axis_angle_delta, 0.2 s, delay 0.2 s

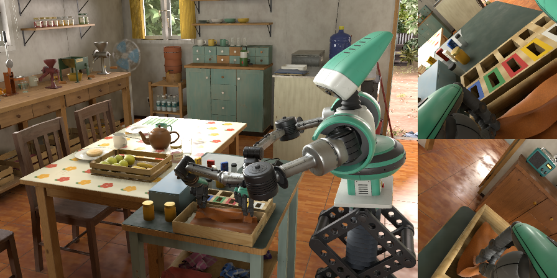R 364 190 859, 1 -1 -100, -5 100 -1, 0, tips 14 44 124, 25 52 126, 5 57 124, -10 43 56, -22 42 51. L 554 194 859, -1 -1 -100, -3 100 -1, 0, tips 14 -40 122, 24 -44 123, 5 -52 124, -10 -43 56, -22 -42 51. Base. Camera -79 1595 1594, 38 -88 -29, -92 -39 -2

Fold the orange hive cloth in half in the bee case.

right position: 0.0 -0.1 -0.5; rotation: -0.16 0.76 -0.63 0.1; thumb: 0.4 2.3 -1.1; index: -0.5 -1.4 -0.7; middle: 0.0 -0.9 -0.4; ring: 0.0 0.0 0.0; little: 0.0 0.0 0.0
left position: 0.1 -0.1 -0.5; rotation: -0.57 -0.82 0.03 0.1; thumb: 0.3 -1.5 -0.6; index: -0.4 0.6 -0.3; middle: 0.0 0.9 -0.4; ring: 0.0 0.0 0.0; little: 0.0 0.0 0.0
base: 0.0 0.0 0.0
